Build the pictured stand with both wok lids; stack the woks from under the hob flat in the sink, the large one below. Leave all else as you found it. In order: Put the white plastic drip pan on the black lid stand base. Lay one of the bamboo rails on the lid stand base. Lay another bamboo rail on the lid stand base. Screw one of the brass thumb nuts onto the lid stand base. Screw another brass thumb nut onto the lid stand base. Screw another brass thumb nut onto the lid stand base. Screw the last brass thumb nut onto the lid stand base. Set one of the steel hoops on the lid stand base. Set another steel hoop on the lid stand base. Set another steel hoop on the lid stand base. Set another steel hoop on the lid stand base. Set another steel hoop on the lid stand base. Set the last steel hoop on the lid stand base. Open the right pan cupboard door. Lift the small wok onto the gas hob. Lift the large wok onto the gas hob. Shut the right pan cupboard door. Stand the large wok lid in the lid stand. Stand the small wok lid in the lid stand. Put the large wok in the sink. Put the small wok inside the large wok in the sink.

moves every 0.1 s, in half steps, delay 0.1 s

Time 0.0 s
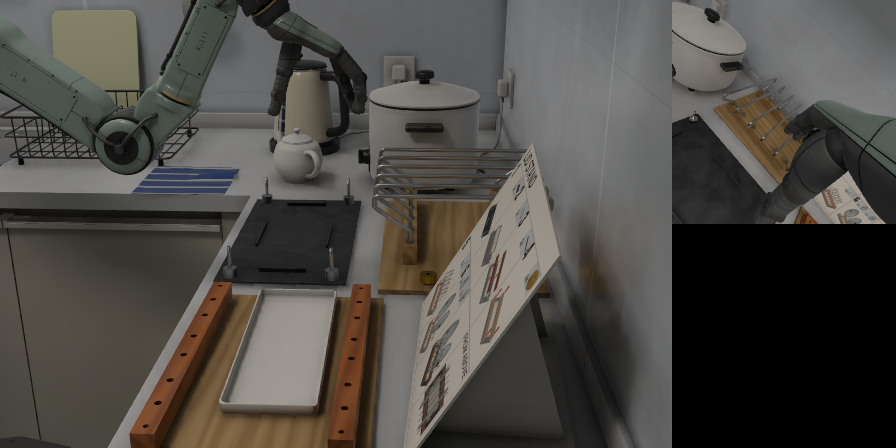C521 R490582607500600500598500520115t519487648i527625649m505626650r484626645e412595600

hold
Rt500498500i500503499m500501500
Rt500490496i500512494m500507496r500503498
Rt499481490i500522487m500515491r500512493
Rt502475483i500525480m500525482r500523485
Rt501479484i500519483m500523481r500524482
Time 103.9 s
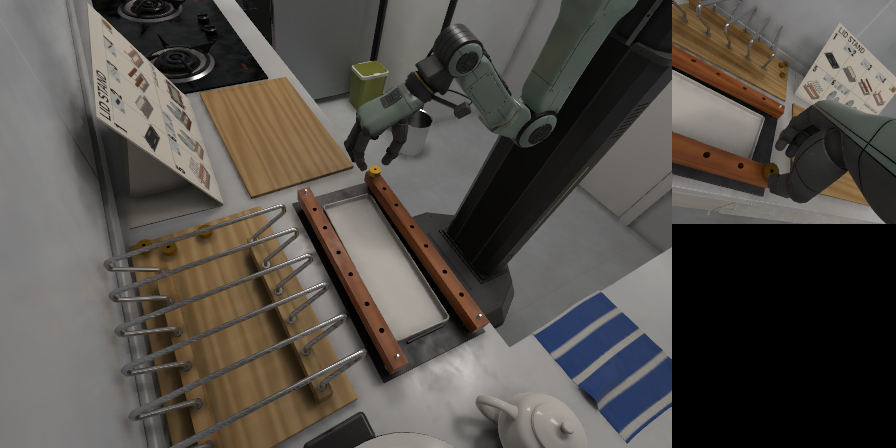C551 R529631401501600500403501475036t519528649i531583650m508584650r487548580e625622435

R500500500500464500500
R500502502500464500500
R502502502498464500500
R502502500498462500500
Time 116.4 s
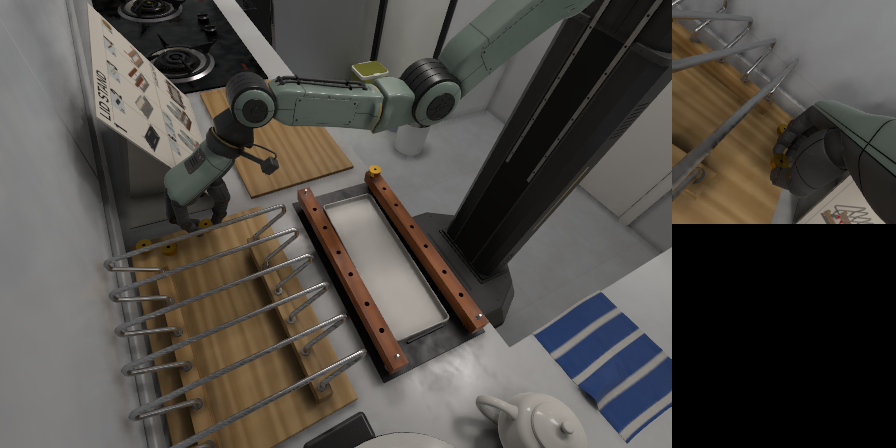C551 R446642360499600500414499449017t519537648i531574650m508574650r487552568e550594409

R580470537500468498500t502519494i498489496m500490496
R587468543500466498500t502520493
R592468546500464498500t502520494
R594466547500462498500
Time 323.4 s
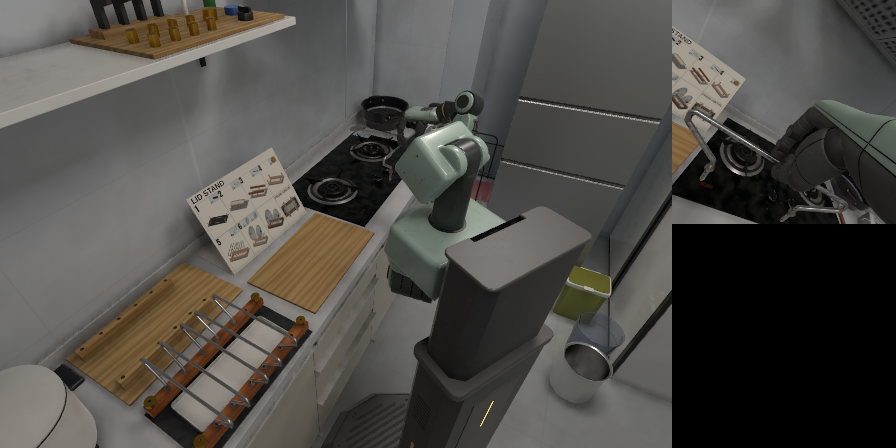C539 R560660564472594521425465556003t520543649i531564651m508565650r486551567e583686492

hold
hold
B500500501
B499500504
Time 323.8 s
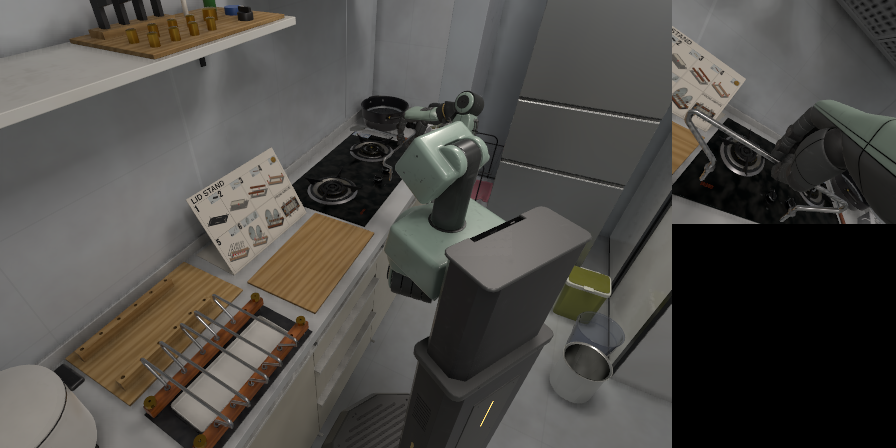C539 R560660564472594521425465556003t520543649i531564651m508565650r486551567e583686491

B498500510
B498500516
B497500522
R497498500 B496500527
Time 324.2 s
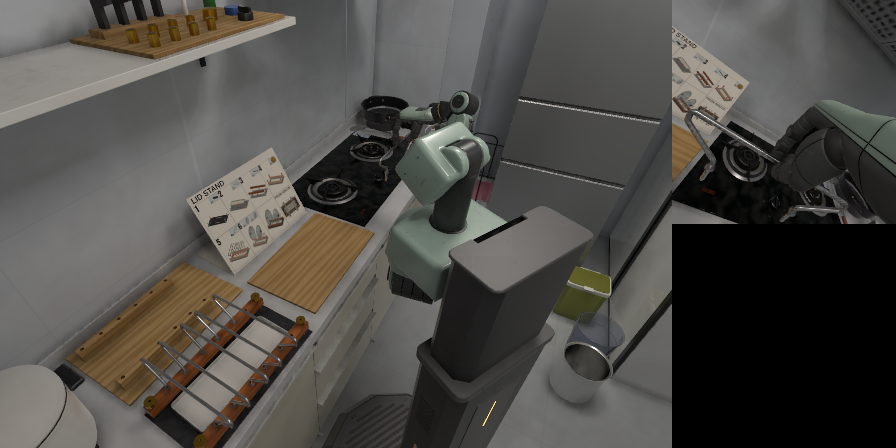C539 R555660563471594520423465554003t520543649i531564651m508565650r486551567e581686492

B495500531
R499498499 B494500536
B494500541
B493500545
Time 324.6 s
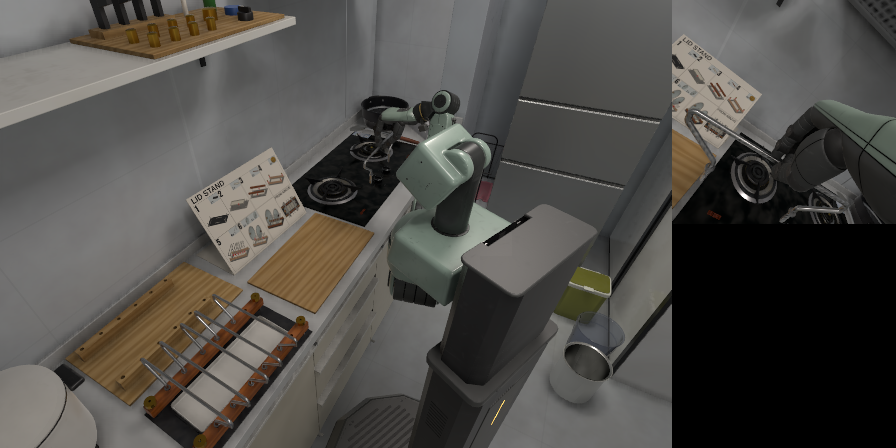C539 R537661560469594517418465546003t520543649i531564651m508565650r486551567e571686492

R499498499 B492500549
B492500553
B492499557
R499498499 B491499560
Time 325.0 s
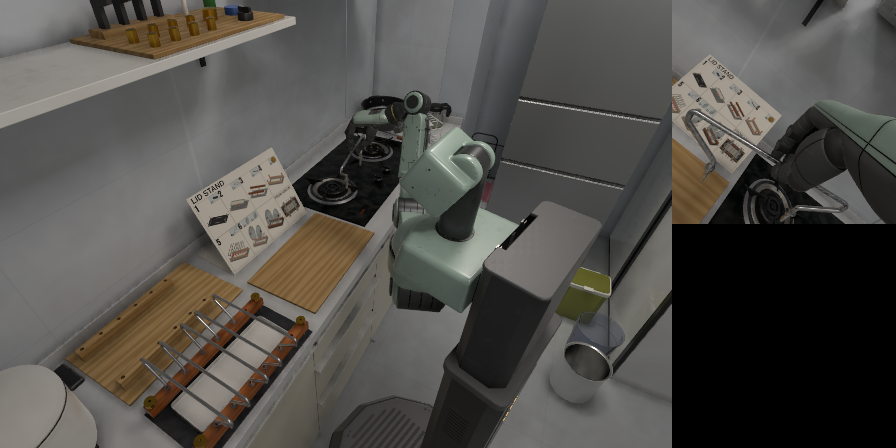C539 R512660552467594512412465532003t520543649i531564651m508565650r486551567e557686490

B490499561
R500498497 B490499563
B490499566
R499498499 B489499568
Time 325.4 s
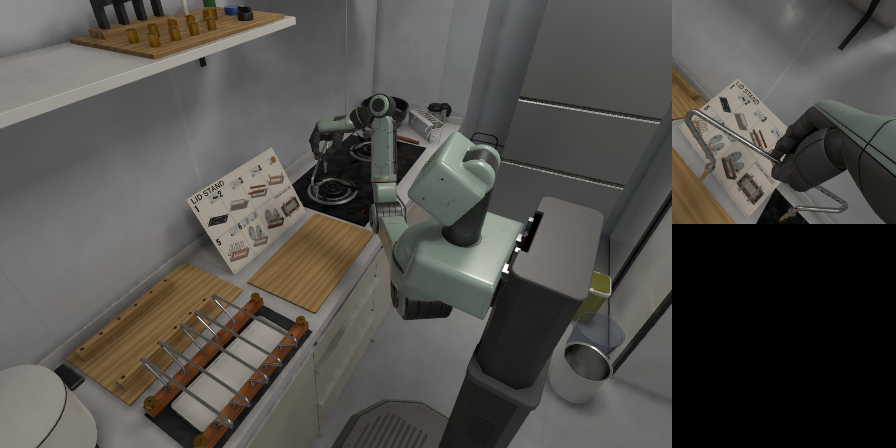C539 R483660537465594505408465515003t520543649i531564651m508565650r486551567e539686485

B489499568
B489499569
B489499569
B489499569
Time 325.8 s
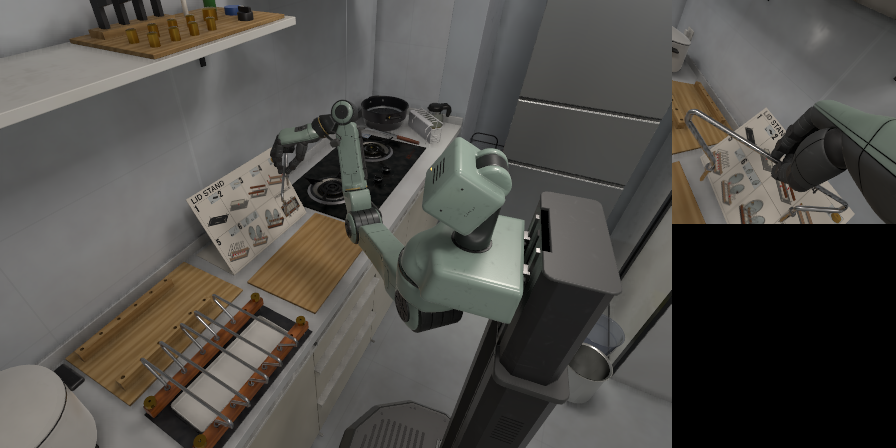C539 R454660514465594498406465495003t520543649i531564651m508565650r486551567e520686475

B490499568
B490499567
B490499565
B490499563
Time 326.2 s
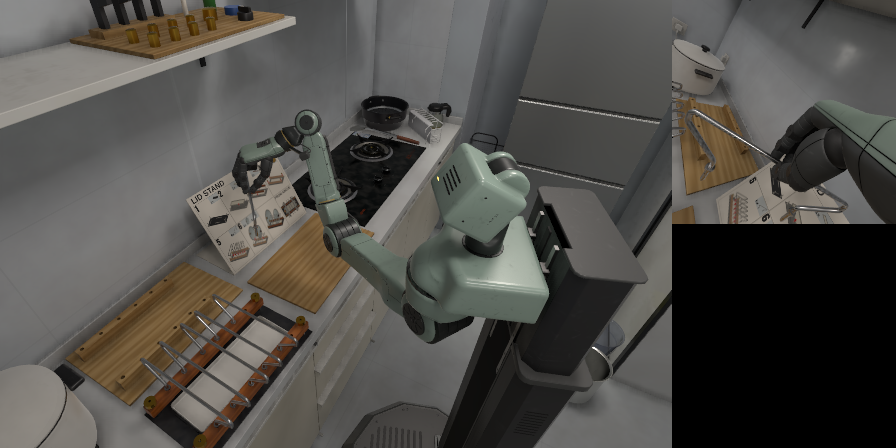C539 R432661486466594490410465475003t520543649i531564651m508565650r486551567e505686462

B491499561
B491499558
B491499555
R501498501t502517494i498490496 B492499551
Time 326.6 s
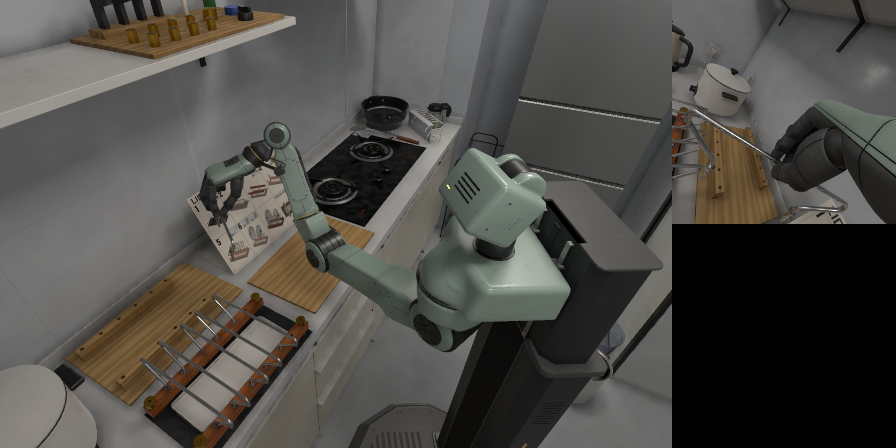C539 R417661458469594484416465459003t520543649i531564651m508565650r486551567e493686447

B493499548
B494499544
B494499539
B495500534
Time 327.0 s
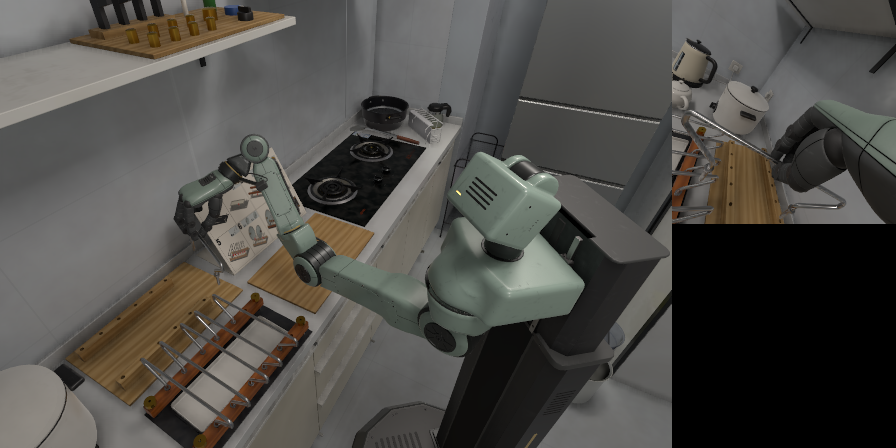C539 R409661435471594480422465447003t519543649i531563650m508565650r486551567e486686435

B495500530
R501498501 B496500525
R501498501 B497500520
B498500514
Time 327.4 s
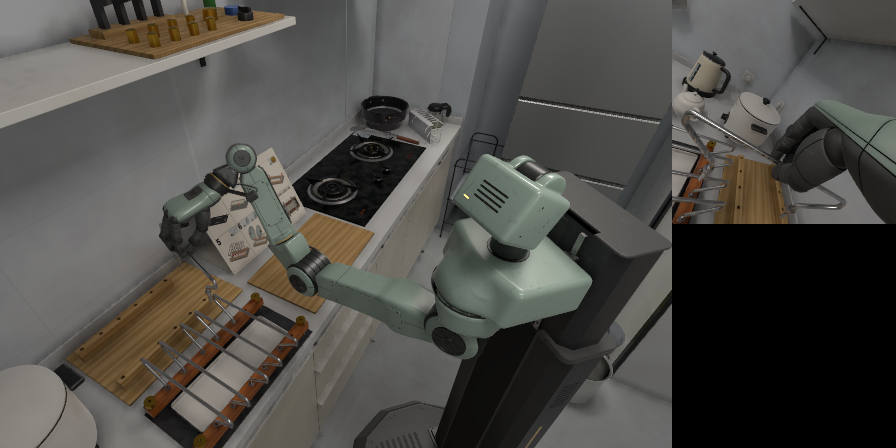C539 R407660421473594478427465441003t519543649i531563650m508565650r486551567e483686426

R501498501 B499500509
B499500504
B495500502
B486500502
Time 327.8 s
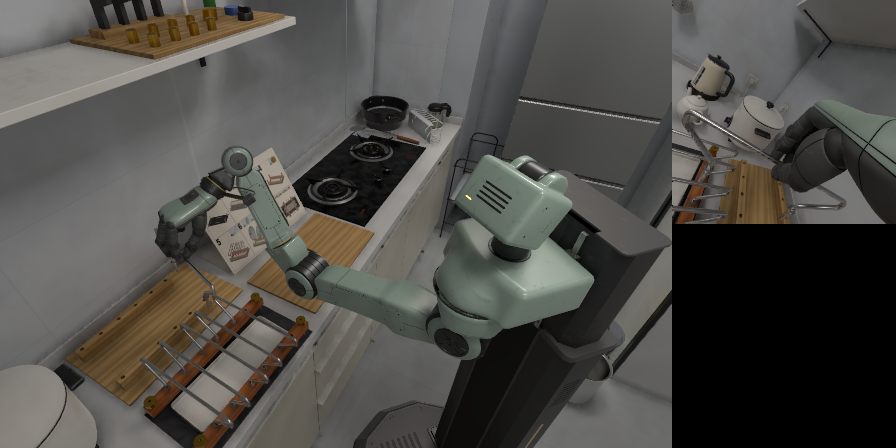C539 R406661417474594477429465439003t519543649i531563650m508565650r486551567e482686424

R504496501500500500500 B476500502
B466500502
B458500502
B452500503
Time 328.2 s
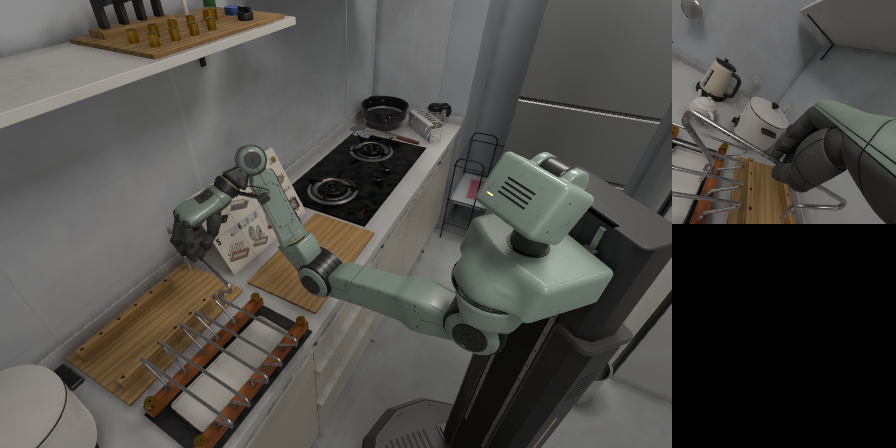C539 R417661419474594477429465438003t519543649i531563650m508565650r486551567e491686425

B447500505
B443500506
B441499507
B441499507
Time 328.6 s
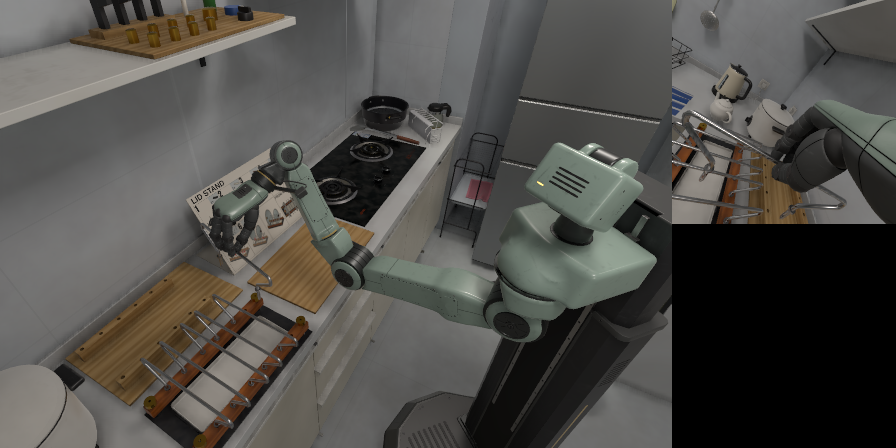C539 R439661424474594476430465437003t519543649i531563650m508565650r486551567e512686431

B443500505
B447500504
B452500506
B459500506
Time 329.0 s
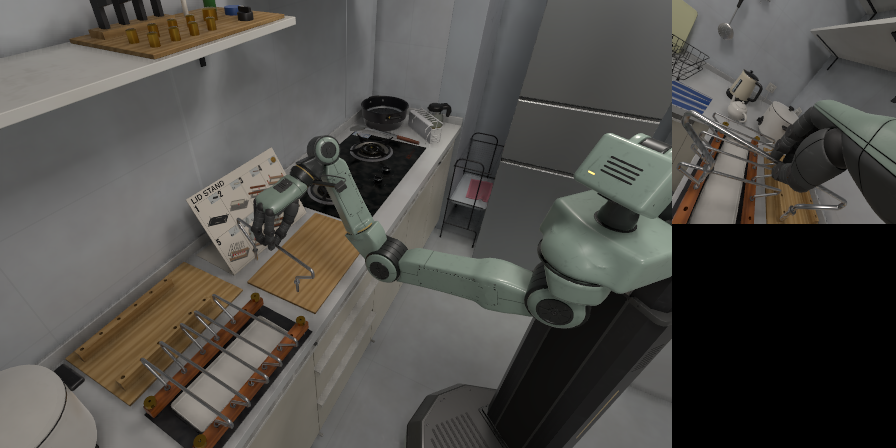C539 R462660429475594476431465436003t519543649i531563650m508565650r486551567e535686438

B467500504
B476500503
B486500502
Rt504518494
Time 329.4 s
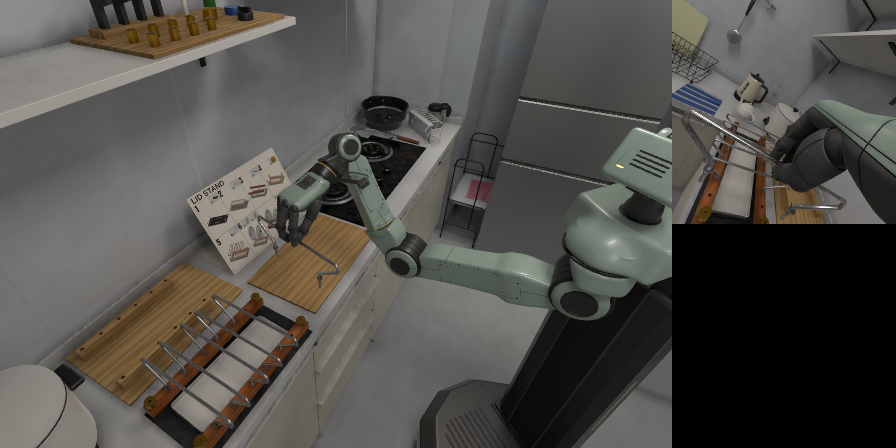C539 R474660432475594476432465435003t519543649i531563650m508565650r486551567e548686442

hold
hold
hold
hold
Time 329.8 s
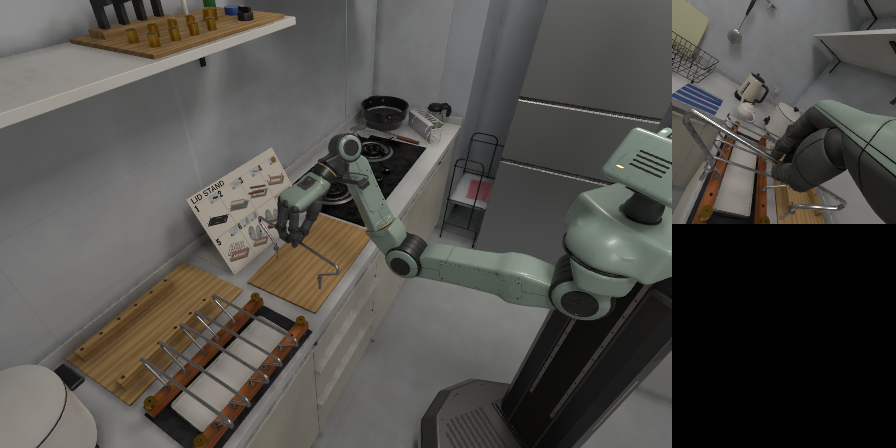C539 R474661431475594476432465435003t519543649i531563650m508565650r486551567e549686442

R479502490500494500500 B500500500
R453512479500488497500
R435534472500482497500
R426554469501480499500
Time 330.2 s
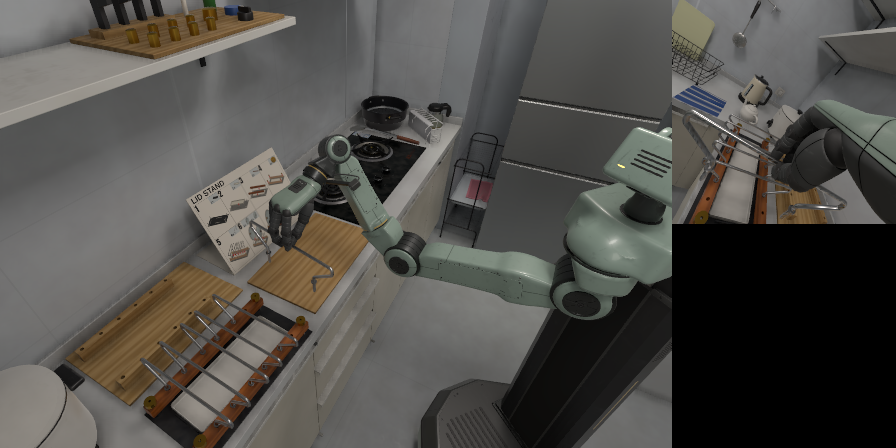C539 R468663428478594474436466431003t520543649i531563650m508565650r486551567e547683440

R431570470501482499500
R438580472501484499500
R450592479501488499500
R466600486501492501500
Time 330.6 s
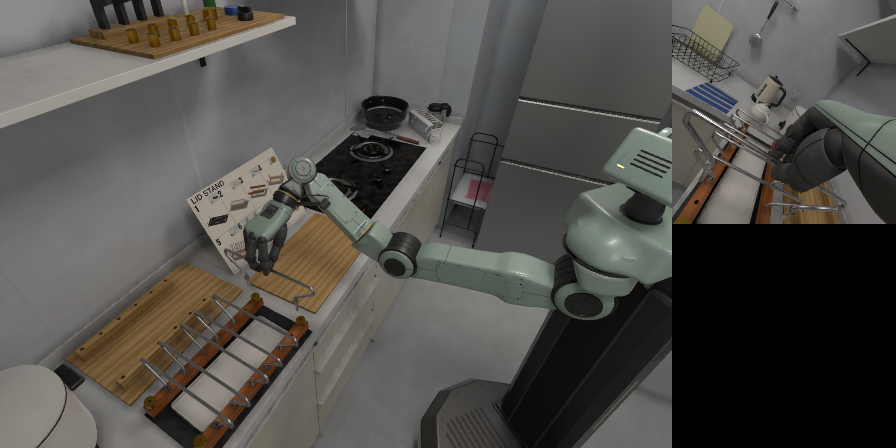C539 R453679422484595472446468423003t520543649i531563650m508565650r486551567e543678434

R483596494501496501500
R494584497
R500550500
hold
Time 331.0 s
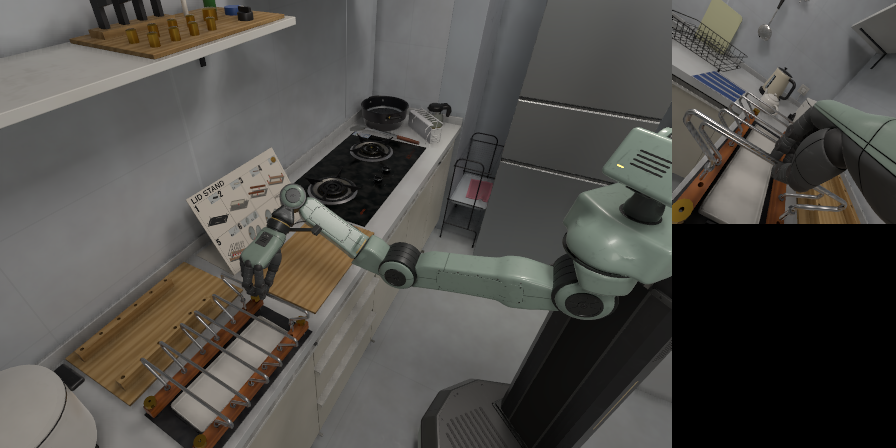C539 R450699420485595471448468421003t520543649i531563650m508565650r486551567e543685431

R501498501
hold
R500498500
hold
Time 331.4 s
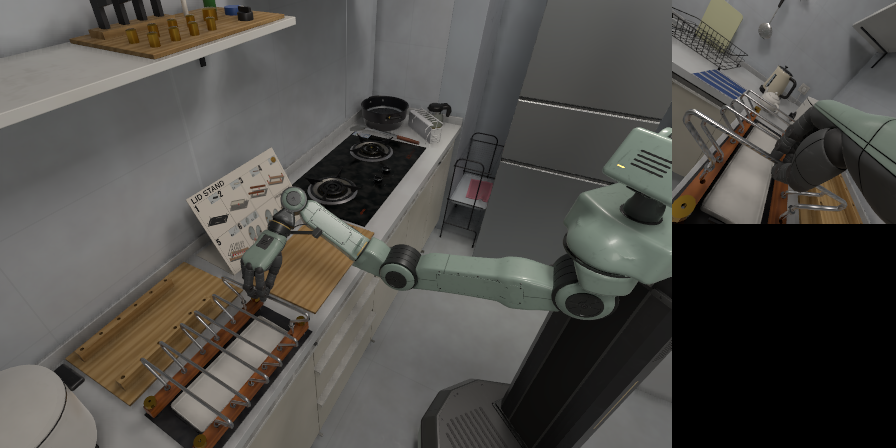C539 R450700421485595472448468421003t520543649i531563650m508565650r486551567e543686431

R500500500500502503500
R500500500501504504500
R500502500503504503500
R500500500
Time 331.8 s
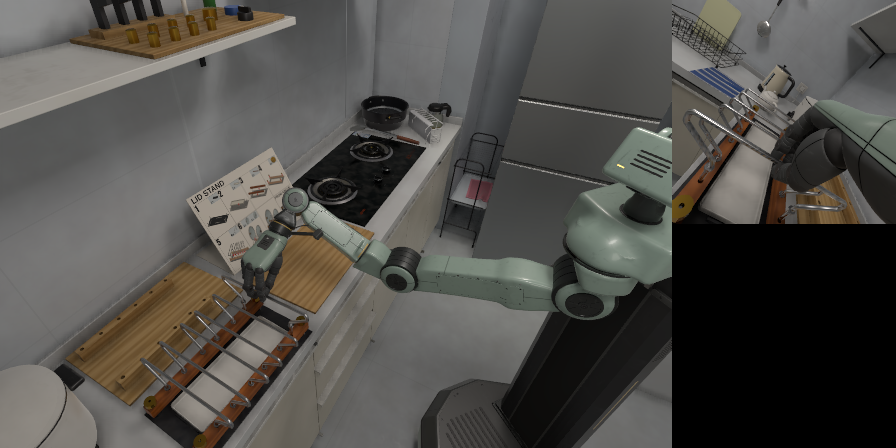C539 R450700421482595473447468422003t520543649i531563650m508565650r486551567e544688431

R500500500500502500500
hold
hold
R503500500
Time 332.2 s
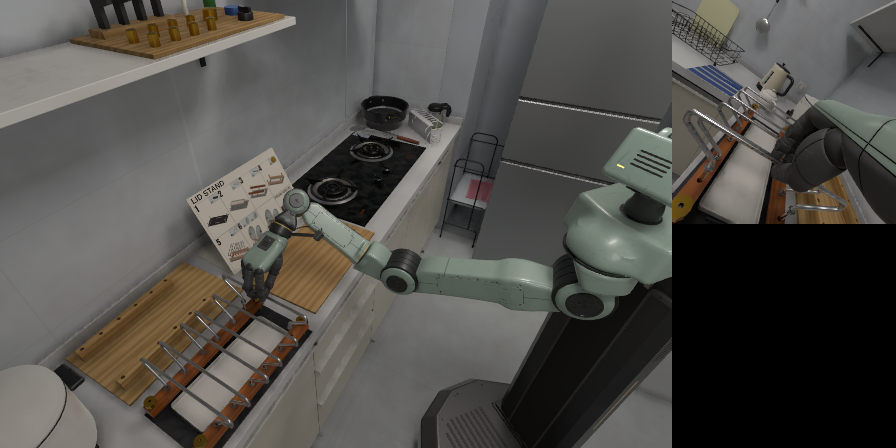C539 R449700421482595473446468422003t520543649i531563650m508565650r486551567e544690430

R503506500500500503500
R503508500
R503510500
hold
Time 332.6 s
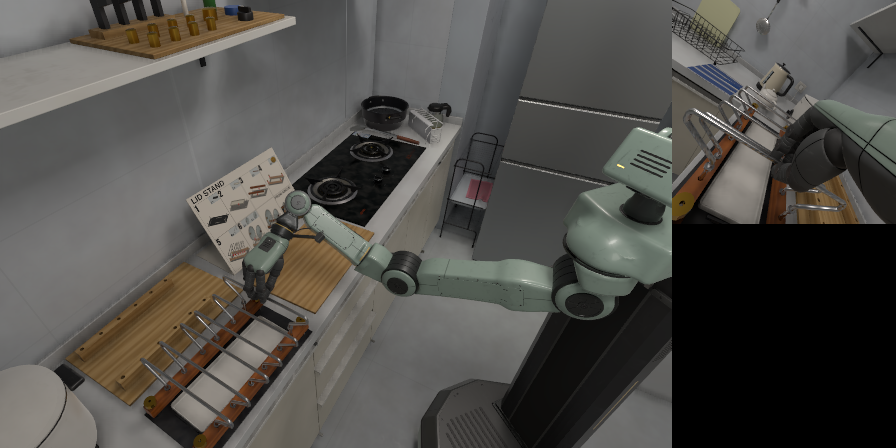C539 R450702421481594473446467422003t520543649i531563650m508565650r486551567e545692430

R500502500
hold
hold
R500512500t503521492i497489495m500492496
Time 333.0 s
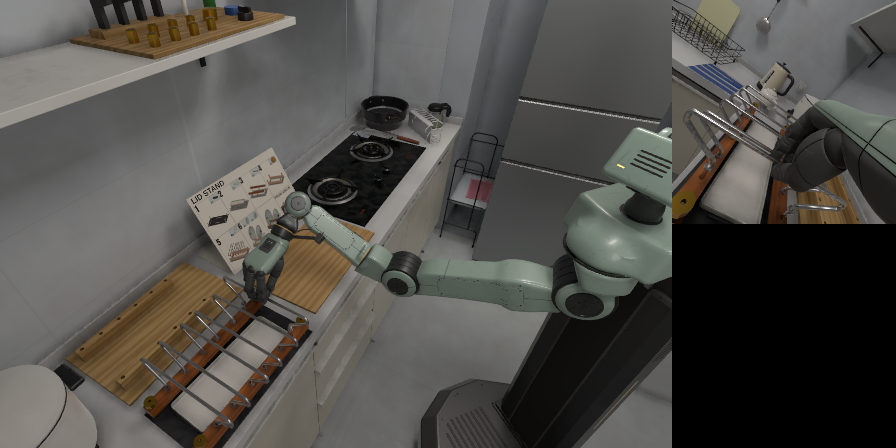C539 R450703421481594473446467422003t520543649i531563650m508565650r486551567e545692430

R500524500t504526490i496486494m500490495
R500532500
R500528500m499491495
R501520499t502518493m499493497
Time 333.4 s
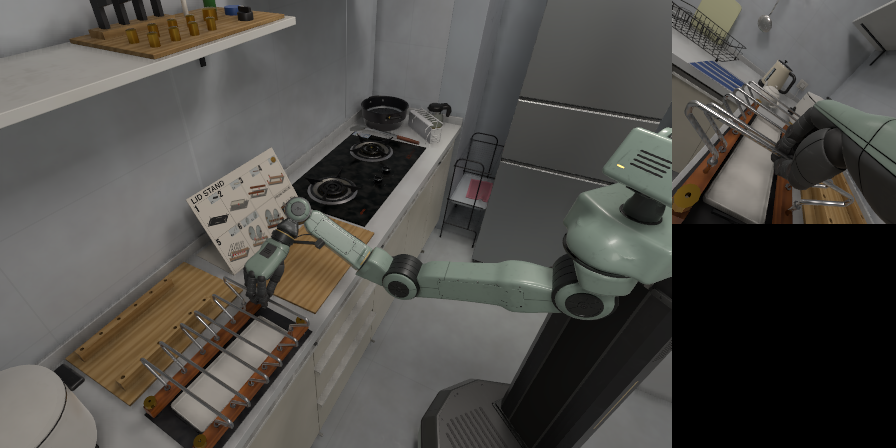C539 R450708421481594473446467422000t520551646i530561649m508560648r486551567e546694430

R501516499
R500510500m499493497
Rm499493496
hold
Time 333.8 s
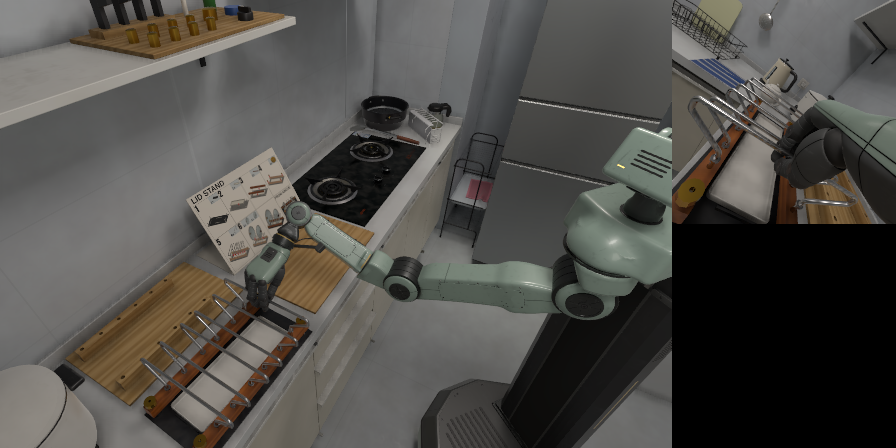C539 R450711421481594473446467422000t520551646i530561649m507559648r486551567e546696430

hold
hold
hold
Rt502515494i498491496m500496497r500500501
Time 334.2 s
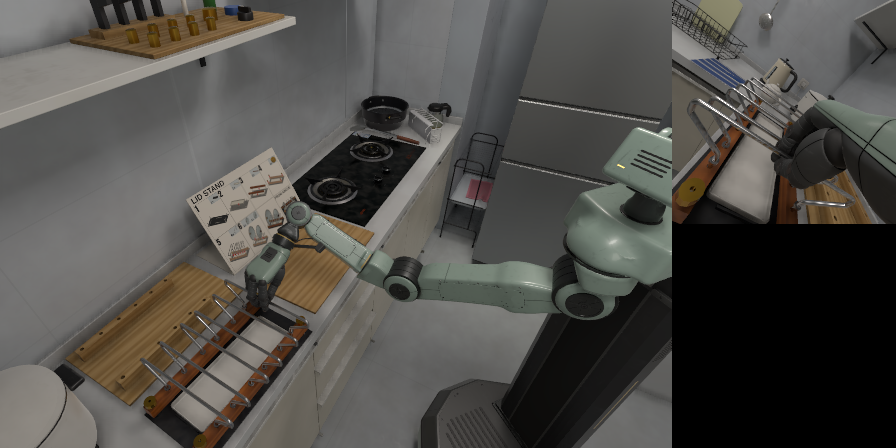C539 R450711421481594473446467422000t520551646i530561649m507559647r486551567e546696430

Rt501503498i500502499m501505500r500498505
Rt500488502i500512501m501514502r500500508
Rt499483502i500513501m501514502r500498510
Ri500513501m500513502r500498508
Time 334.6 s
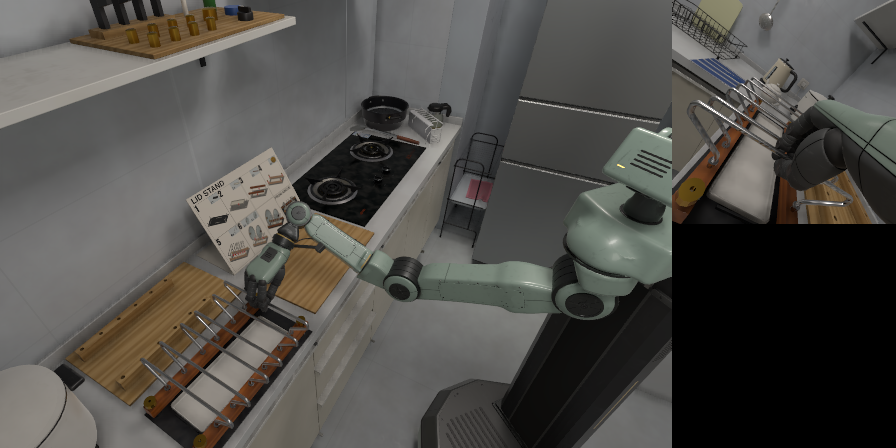C539 R450711421481594473446467422002t520547647i530567650m508568648r487550574e546696430

Rm500507501
hold
hold
hold
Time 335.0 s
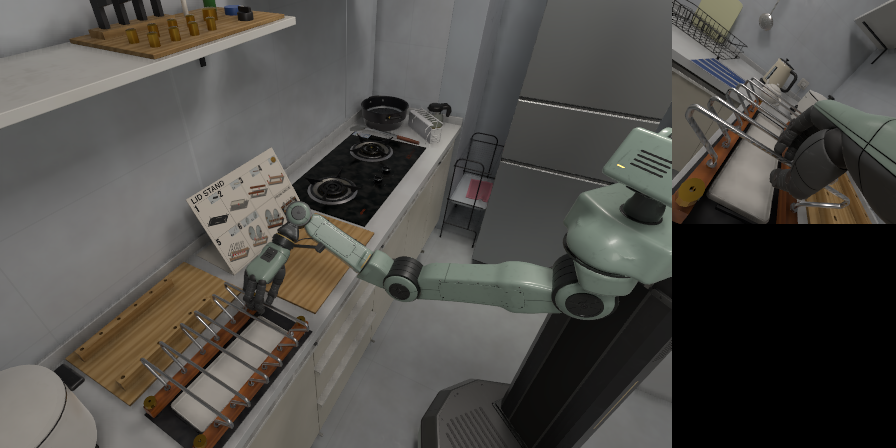C539 R450711421481594473446467422024t519535648i531577650m508577650r487548580e546696430

hold
hold
hold
R501486501
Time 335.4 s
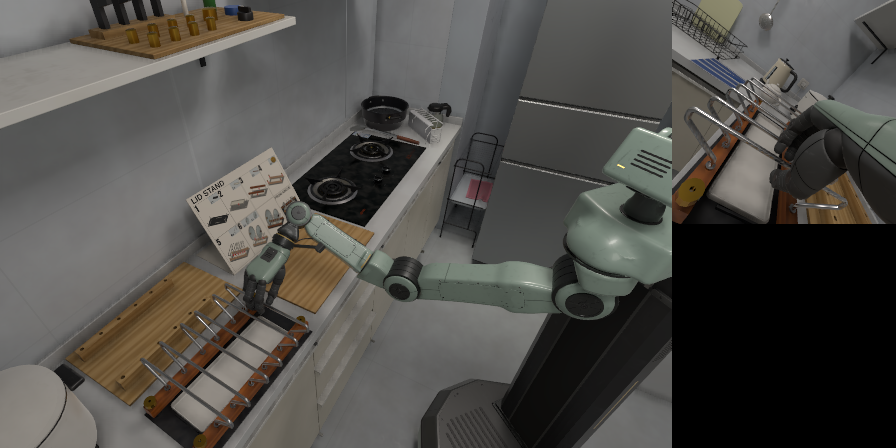C539 R450711421481594473446467422024t519534648i531578650m508578650r487548580e546696430

R503462503
R499446496
R486444480
R482466473
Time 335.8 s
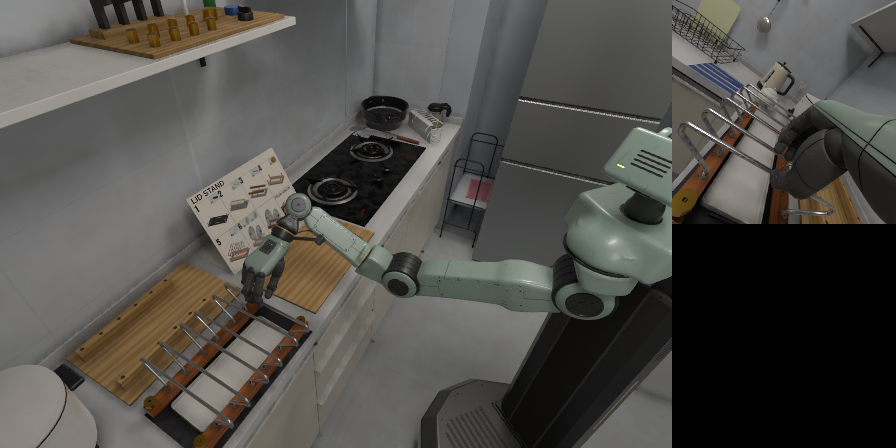C539 R449702420481594473446467422024t519534648i531578650m508577650r487548580e545693430

R487500482
R494522494
R499526499
R500526500
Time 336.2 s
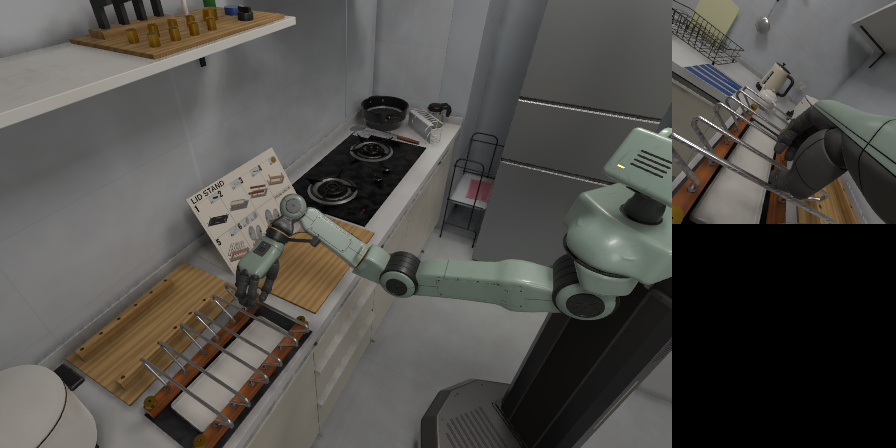C539 R447702417481594473446467422024t519534648i531578650m508578650r487548580e543690428

R501528499
R500522500t500499501
R500514500t500496502
Rt500493502
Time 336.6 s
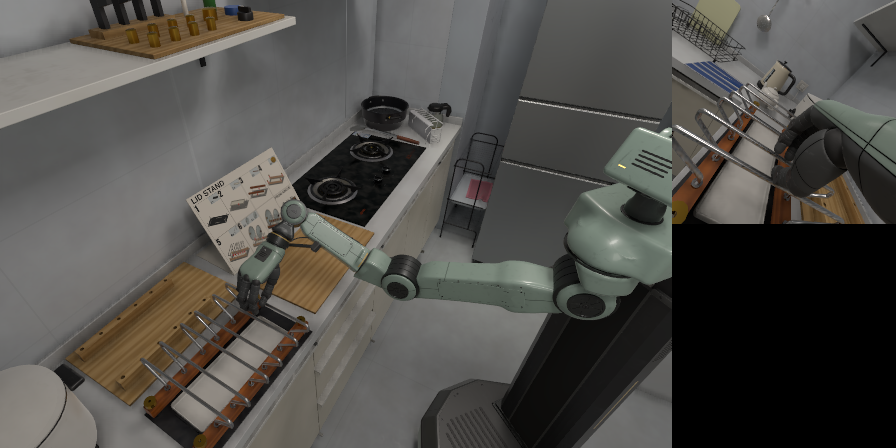C539 R447706417481594473447467422018t520541647i531578650m508578650r487548580e544693428

Rt500491502
Rt500489502
Rt500489502
Rt500489502
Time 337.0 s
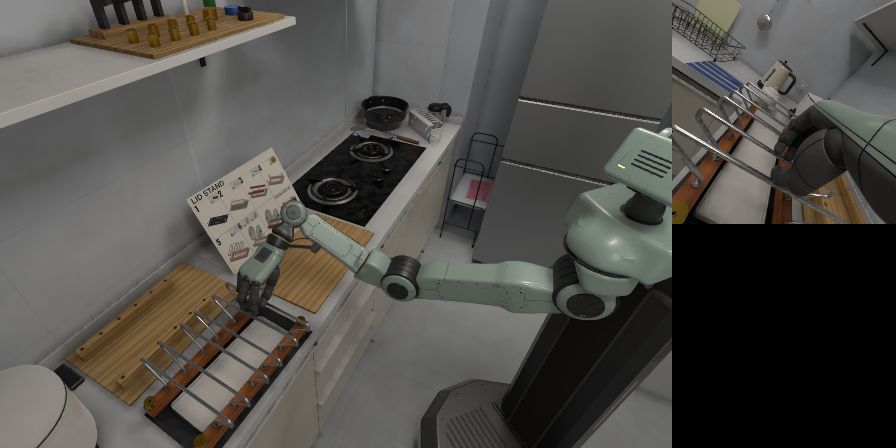C539 R447707416481594473447467422020t520539648i531578650m508578650r487548580e544693427

Rt500488502
Rt500488502
Rt500487502
R504492501499500499500t500486502
R508468497497498500500
R524454479489494503500t500487502
R548460449479488507500t500495501
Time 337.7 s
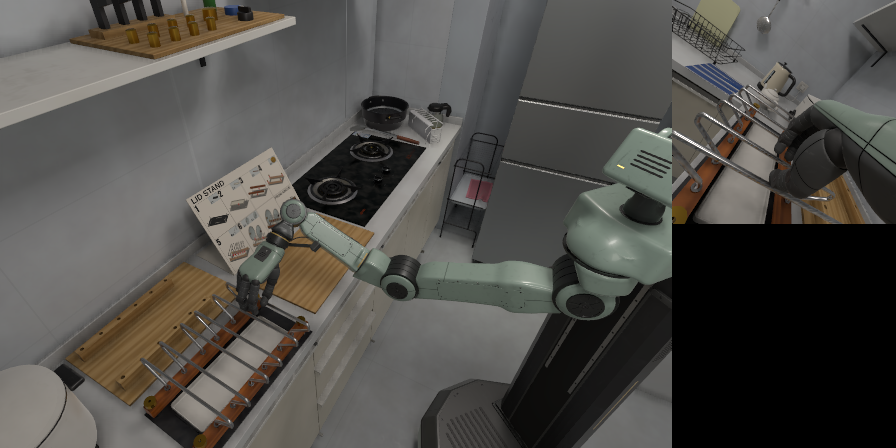C539 R447704416481594472447466422029t520530649i531578650m508578650r487548580e544692428

R561476428473484507500t500506499
R565486421470482507500t500509499
R566490422470482510500t500509499
R569494422469482511500
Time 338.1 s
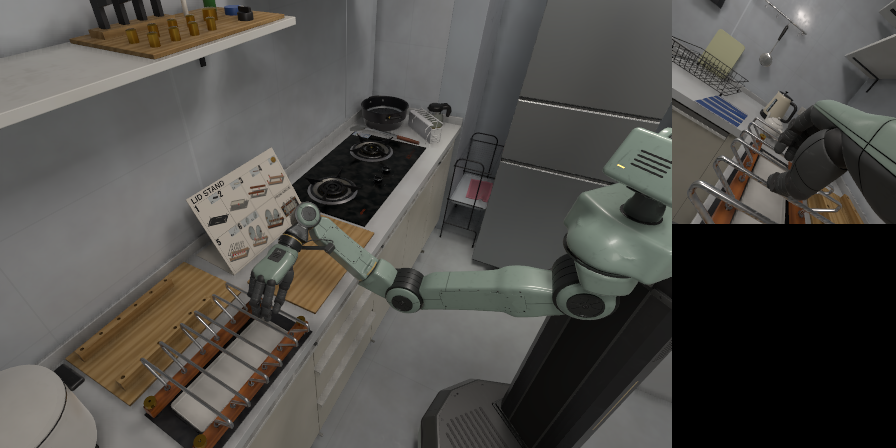C539 R459697402480587454457450425029t519530650i531578650m508578650r487548580e549705425

R571500421469482511500
R569510422470482510500
R571518424470484510500
R572522425469486511500
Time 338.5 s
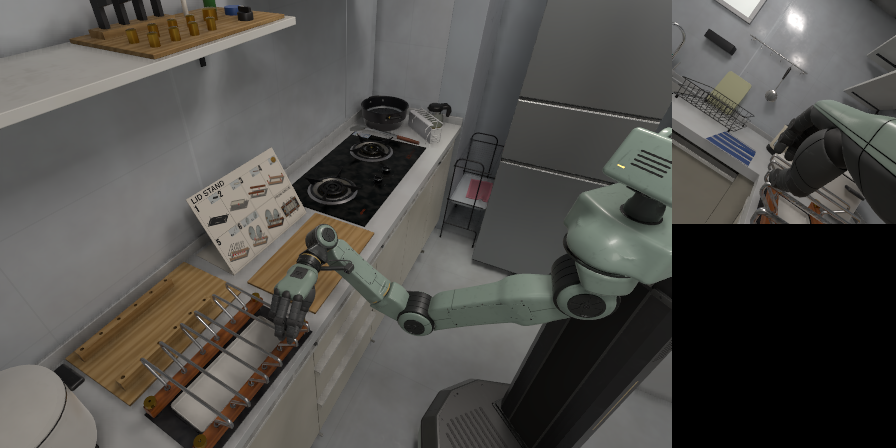C539 R475696384479573435471432433024t520535649i531578650m508578650r487548580e558723419

R572524425469486511500
R572526425472488511500
R572526425472490511500
R572526425472490511500
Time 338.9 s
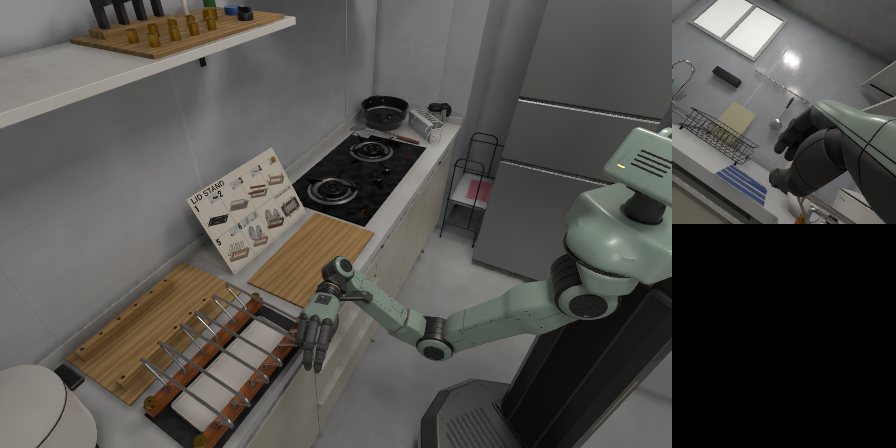C539 R490701367480556419483417447024t520535649i531578650m508578650r487548580e572739409

R571526426472490511500
R571526426473492510500
R568524432475492509500
R559520441477494506500
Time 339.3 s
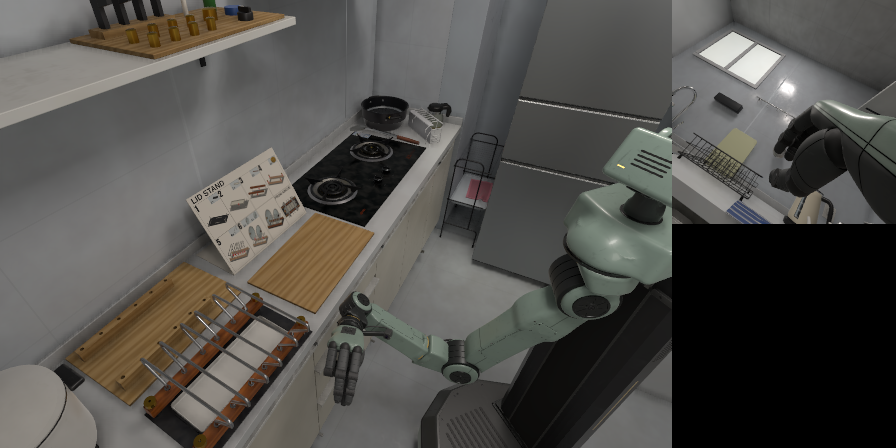C539 R506705350481536409494407464024t520535649i531578650m508578650r487548580e589751399

R541514459484496504500
R518506482
hold
hold
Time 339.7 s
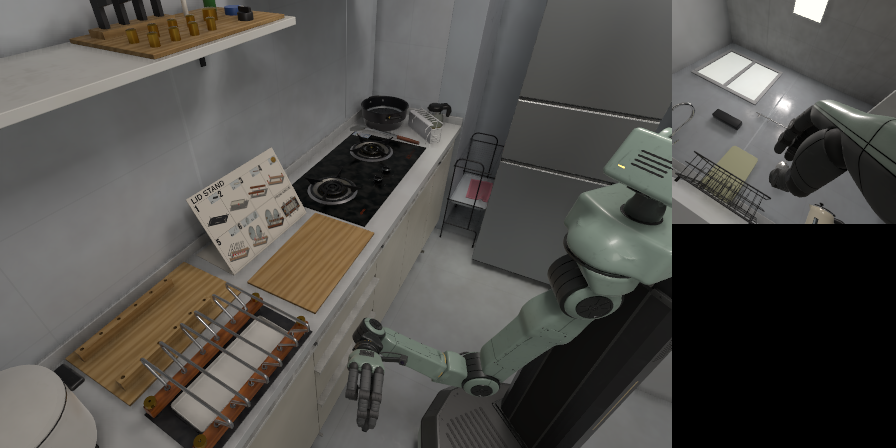C539 R516708341483525405498403475024t520535649i531578650m508578650r487548580e600756394

hold
hold
hold
B499500497
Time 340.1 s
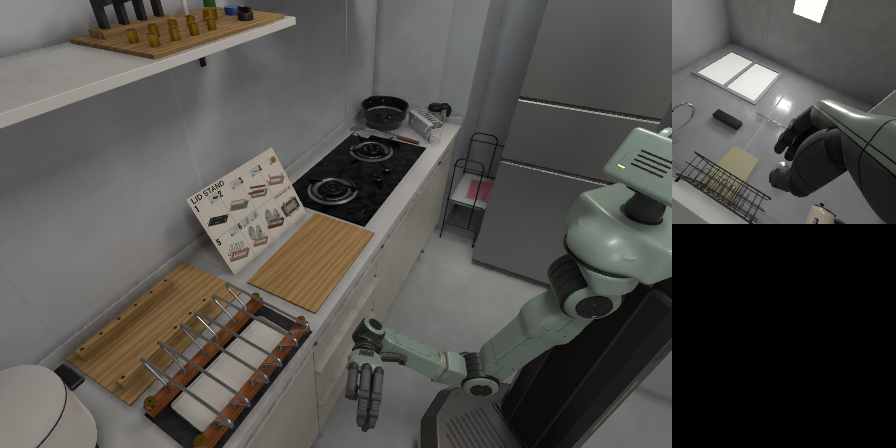C539 R516708341483525405498403475024t520535649i531578650m508578650r487548580e600756394

B499500491
B498500485
B496500479
R500500503 B495500474
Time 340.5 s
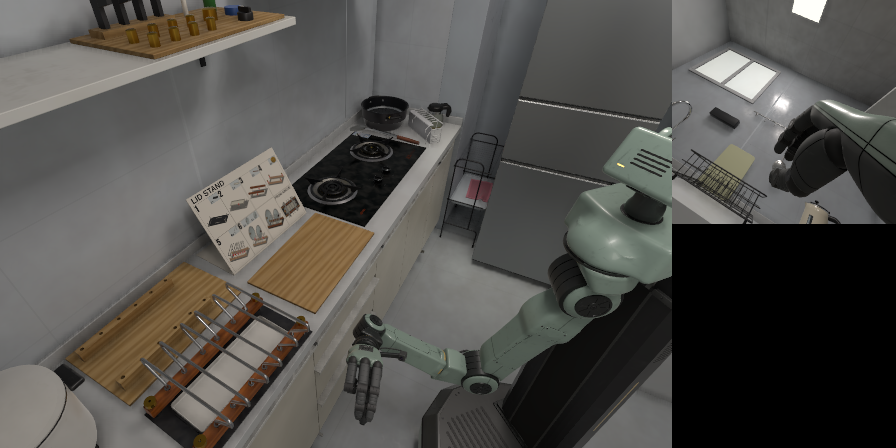C539 R514708346480525405497403475024t520535649i531578650m508578650r487548580e600756396

B495500468
B494500463
B493500458
B492500453
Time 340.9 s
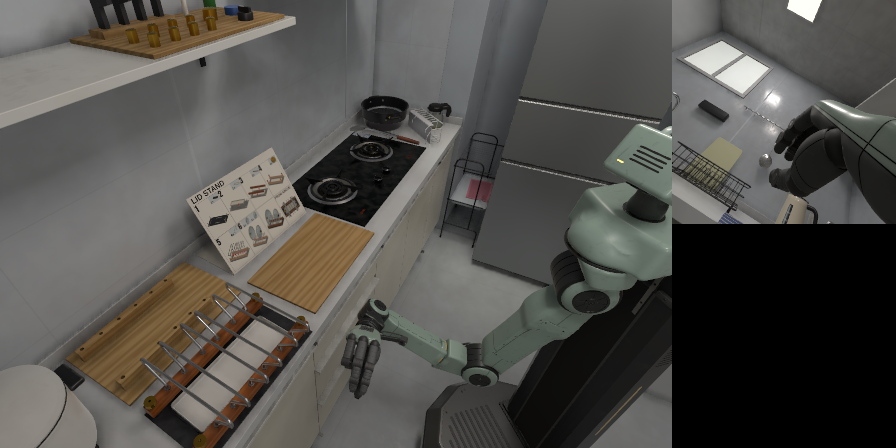C539 R512708361471525408495403476024t520535649i531578650m508578650r487548580e602756402

B491500449
R499500501 B490500445
B490501441
B490501438
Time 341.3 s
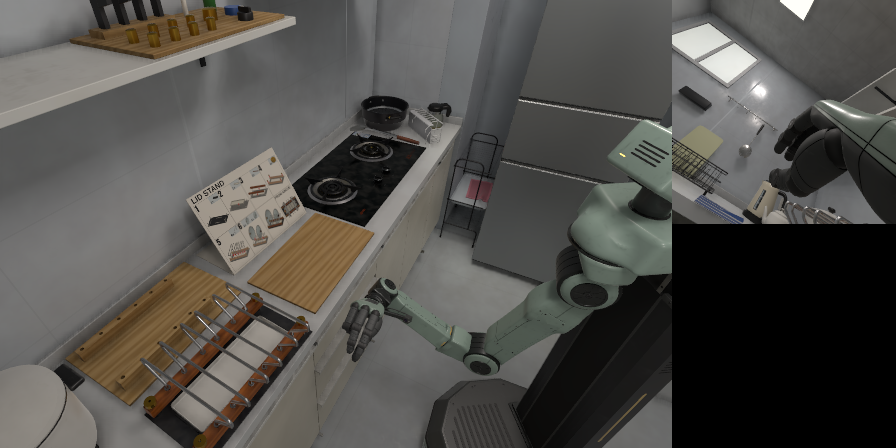C539 R512708385456525414491403477024t520535649i531578650m508578650r487548580e607756410

B489501437
B488501435
B488501433
R503500500500502500500 B488501432
